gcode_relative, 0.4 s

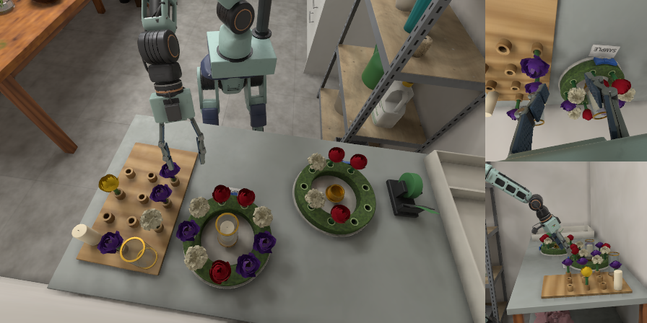R 562 -212 155, 49 5 -87, -9 100 0, 73. Base. Camera 930 -136 716, -52 12 -85, 16 99 4

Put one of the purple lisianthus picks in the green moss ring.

G91 G1 X-20.3 Y-49.7 Z-4.5 A0.1 B-0.4 C-0.1 S72.8
